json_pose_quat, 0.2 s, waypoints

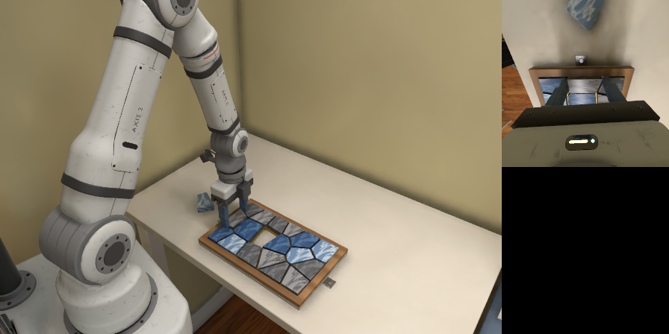R 425 113 39, 0 0 -100, 97 25 0, 67. Camera -22 -525 729, 51 64 -57, 77 -64 -3
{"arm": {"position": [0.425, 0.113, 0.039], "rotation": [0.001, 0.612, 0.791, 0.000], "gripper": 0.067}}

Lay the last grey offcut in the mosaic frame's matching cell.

{"arm": {"position": [0.425, 0.114, 0.038], "gripper": 0.082}}
